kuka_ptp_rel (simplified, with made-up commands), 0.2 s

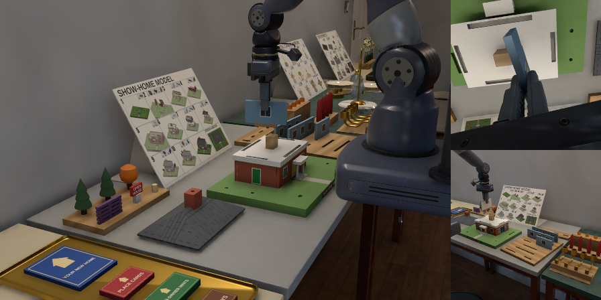R joints 10 24 107 0 49 -18, 411 -65 224, 0 -1 -100, -13 99 -1, 7. Torso joints 591. Base. Camera -77 1117 509, 44 -85 -30, -89 -45 -1

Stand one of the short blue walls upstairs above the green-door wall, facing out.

PTP_REL {A1 -5.95, A2 1.36, A3 1.81, A4 -0.29, A5 -3.65, A6 12.14}
GRIP(0.0)
